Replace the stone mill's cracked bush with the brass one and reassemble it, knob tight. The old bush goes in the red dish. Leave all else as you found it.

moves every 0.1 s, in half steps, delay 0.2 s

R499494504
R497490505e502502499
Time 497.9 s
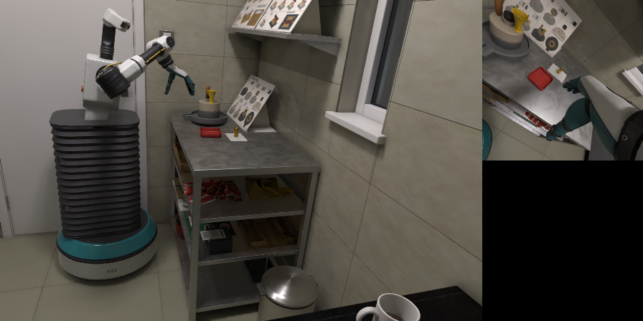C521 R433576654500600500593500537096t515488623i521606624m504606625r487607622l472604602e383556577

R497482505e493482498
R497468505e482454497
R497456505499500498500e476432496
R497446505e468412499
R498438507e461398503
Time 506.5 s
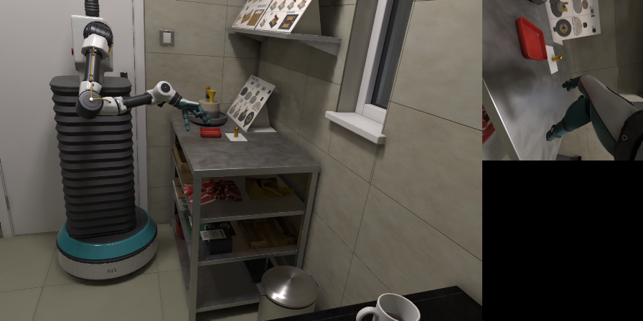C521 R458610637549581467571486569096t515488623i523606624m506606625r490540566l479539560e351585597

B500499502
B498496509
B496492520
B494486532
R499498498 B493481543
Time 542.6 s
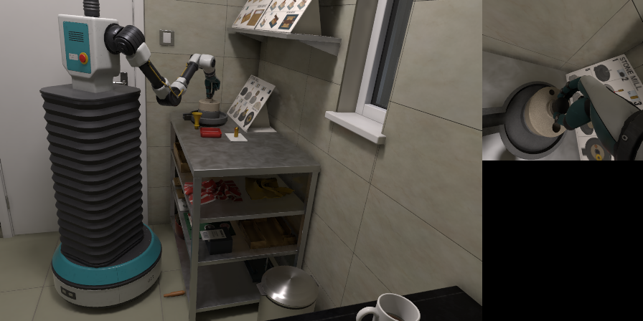C521 R461594749500600500517500598029t516525624i523568625m506570624r491540563l479539557e419584669

R498486501t501531489i499484496m501486495r499500497l500500498
R498490501500498500500t500525492i499487497m501488497l500500498
Rt500520494i499490497m500490497r500501497l500501498
Rt501515496i499493498m499492497r500501498l500501498
Rt501512498i499494499m499493498l500501498
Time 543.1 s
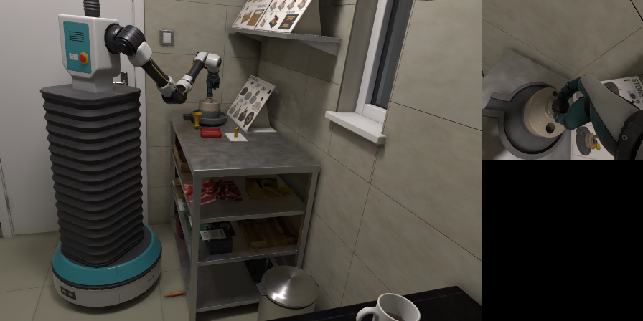C521 R461593749500600500493500600029t515525624i524569625m507570625r490540559l479540554e424581669

R498494499t501513497r500501499
R499480498500502500500t502518495i499492498m500491497r500502499l500501499
R502464493500506500500t502519495i499491498
R515456479500510500500t502520495m500490497
R528464461500514500500t502522494i498490497m500489496
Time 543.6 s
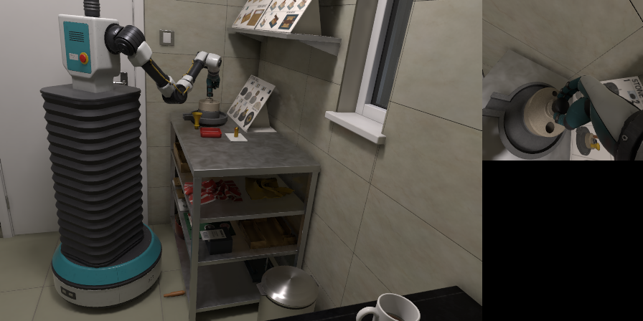C521 R462592749500600500493500600030t515524624i524569626m506570625r490542556l478541551e424581669

R546486441500518500500i498489497
R556510426500522500500
R555534424500524500500
R550550427500524500500
R546564437500524500500
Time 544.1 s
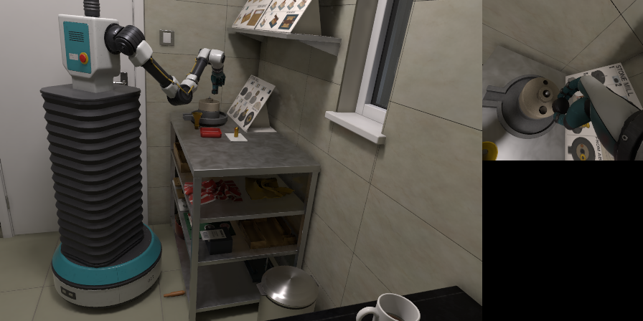C521 R471587738500600500506500600030t515525624i523569625m506570625r490543556l478542551e433581659

R550572444500524500500
R552578456500524500500
R552584464500526500500
R546590472500526500500
R536594479500524500500
